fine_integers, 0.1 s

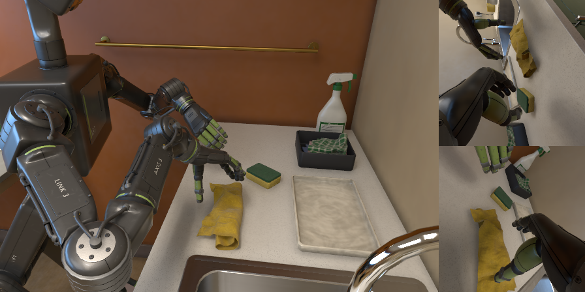R 413 -136 1008, 24 -10 -97, 78 61 13, 96, tips 15 -12 123, 21 106 124, 4 106 126, -13 106 121, -28 104 102. L 425 83 1017, 70 2 -71, -7 100 -5, 35, tips 15 -22 124, 21 -72 125, 4 -72 125, -13 -72 121, -28 -74 109. Base. Camera 366 -829 1483, 7 89 -46, 100 -7 0
41338,-13572,100778,12798,25827,275,9600,1473,-1234,12280,2116,10593,12414,411,10600,12554,-1286,10626,12147,-2781,10443,10216,42529,8327,101749,-1106,23573,-181,3497,1460,-2175,12409,2098,-7182,12526,399,-7164,12541,-1255,-7200,12137,-2789,-7437,10876,0,0,0

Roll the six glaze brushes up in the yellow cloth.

41590,-13536,100659,14589,25311,423,9600,1478,-1249,12275,2106,10529,12348,416,10620,12551,-1277,10591,12197,-2782,10508,10207,43242,9003,101937,-1259,23654,-248,3530,1491,-2174,12383,2104,-7198,12522,415,-7238,12467,-1248,-7198,12197,-2809,-7427,10893,4,-1,-1
